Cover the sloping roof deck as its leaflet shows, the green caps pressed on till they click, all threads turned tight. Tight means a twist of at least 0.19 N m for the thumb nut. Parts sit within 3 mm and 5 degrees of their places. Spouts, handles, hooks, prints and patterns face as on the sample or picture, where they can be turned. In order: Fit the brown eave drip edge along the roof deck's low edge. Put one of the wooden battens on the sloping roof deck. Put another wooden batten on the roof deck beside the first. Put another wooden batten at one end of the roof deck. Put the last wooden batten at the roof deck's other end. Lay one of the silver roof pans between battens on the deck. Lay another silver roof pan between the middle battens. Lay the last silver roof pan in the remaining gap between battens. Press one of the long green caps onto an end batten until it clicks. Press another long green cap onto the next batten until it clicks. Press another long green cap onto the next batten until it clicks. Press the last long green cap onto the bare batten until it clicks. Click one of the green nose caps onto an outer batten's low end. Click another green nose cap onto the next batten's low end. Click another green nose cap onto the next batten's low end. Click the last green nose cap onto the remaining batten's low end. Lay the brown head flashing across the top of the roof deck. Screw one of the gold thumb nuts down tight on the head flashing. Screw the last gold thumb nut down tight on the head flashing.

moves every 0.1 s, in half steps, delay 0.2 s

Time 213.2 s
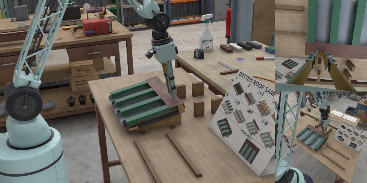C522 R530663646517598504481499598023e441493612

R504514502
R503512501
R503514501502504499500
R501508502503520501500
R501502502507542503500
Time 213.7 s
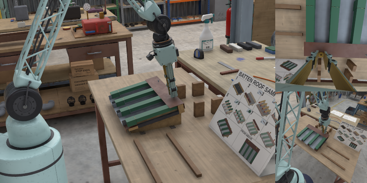C522 R531666647517598506483497599023e444495613

R501502502512562504500
R501502502515576505500
R501502502514582503500
R501502502515584505500
R501502502515584505500
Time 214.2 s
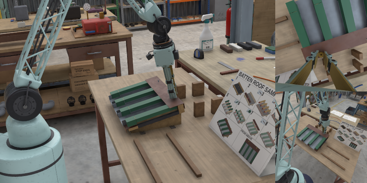C522 R531666646517598505533489594023e444495613

R501502502515584505500
R501502502515584505500
R501502502515582505500
R502502503515584505500
R502502503514584503500
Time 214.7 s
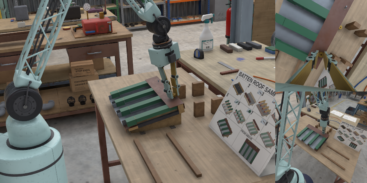C522 R531667646517598505589483542023e444495613

R502502503515584505500
R501502502518582505500
R501502502517584503500
R501502502515584505500
R502502503515584505500
